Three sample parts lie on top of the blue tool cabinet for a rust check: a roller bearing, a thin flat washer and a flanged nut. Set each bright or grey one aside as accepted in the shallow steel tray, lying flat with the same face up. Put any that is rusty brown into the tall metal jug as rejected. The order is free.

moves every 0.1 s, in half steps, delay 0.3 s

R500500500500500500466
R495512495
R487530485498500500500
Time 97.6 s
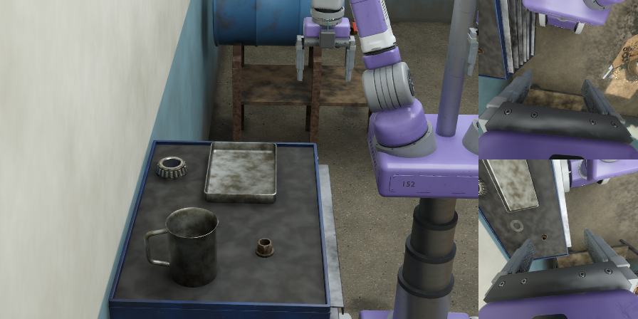C531 R544679633500600500600500497094e566633703 L630668617500600500600500497094e684630665

R478554472498502500500
R470572462496502501500
R465582457494502501500
R463584457494504501500
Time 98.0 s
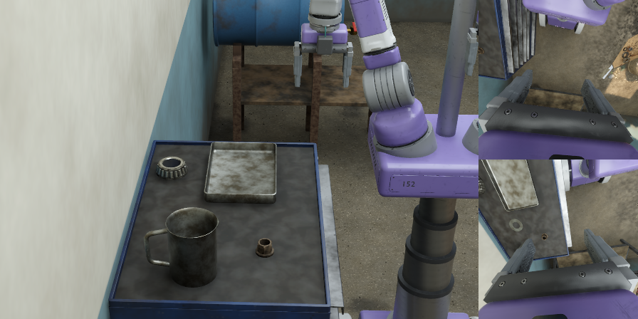C531 R542683631500600499600500497088e566633702 L631668617500600500600500497094e684630665

R463586457493504503500
R463586457491504502500
R463584455492502500500
R463586455492502500500
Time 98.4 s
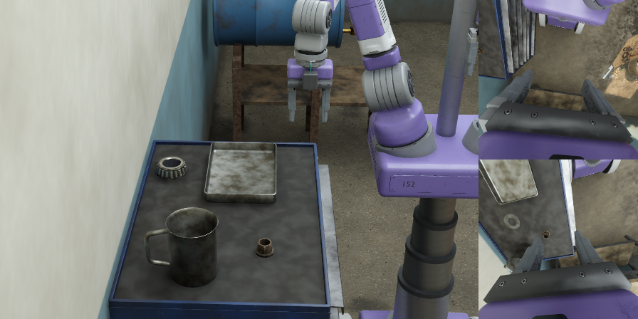C531 R534701622500600496600500495060e563633694 L630668617500600500600500497094e684630666

R463586457491504502500
R463584457491504502500
R463584455494504501500
R463586455494504501500
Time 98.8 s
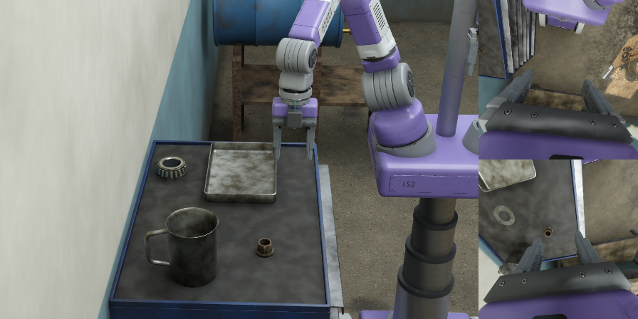C531 R526720612500600491600500493060e559634682 L630668617500600500600500497094e684630666

R463584455493502503500
R463582457493502503500
R469570464494502501500
R478554472
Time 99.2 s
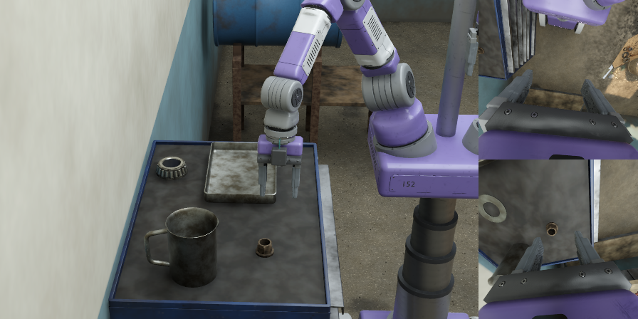C531 R517741602498599486599500490060e552641663 L630668617500600500600500497094e684630666

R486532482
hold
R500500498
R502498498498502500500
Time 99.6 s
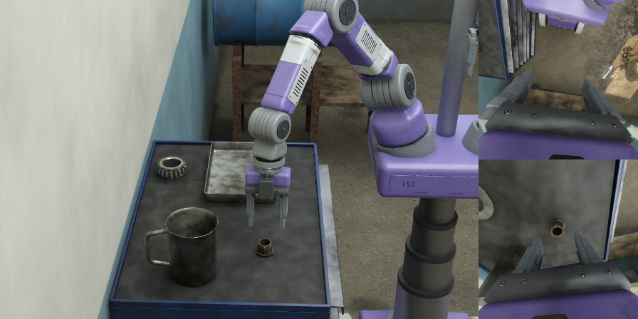C531 R512752596498599483599500489060e548647654 L630668617500600500600500497094e684630666

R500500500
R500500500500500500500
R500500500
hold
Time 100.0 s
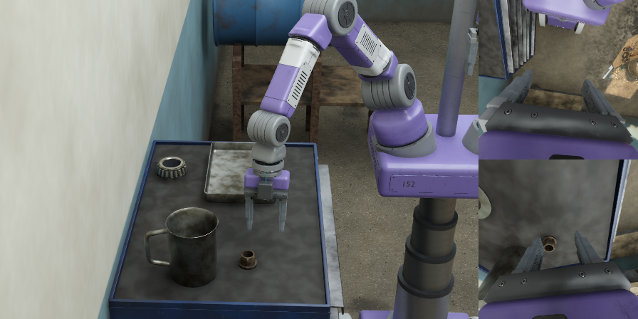C531 R512753595498598482599500488060e547648653 L631668617500600500600500497094e684630665

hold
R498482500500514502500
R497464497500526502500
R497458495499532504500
